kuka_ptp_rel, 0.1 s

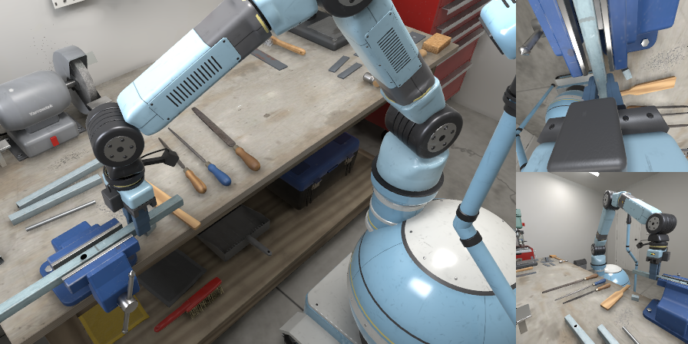R joints -71 33 0 90 0 57 -20, 393 663 118, 0 0 -100, 100 0 0, 20. Camera -179 901 793, 52 -52 -68, -70 -71 1

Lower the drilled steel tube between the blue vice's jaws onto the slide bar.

PTP_REL {A1 0.07, A2 0.49, A3 0.08, A4 0.42, A5 -0.04, A6 -0.91, A7 0.02}
GRIP(1.0)
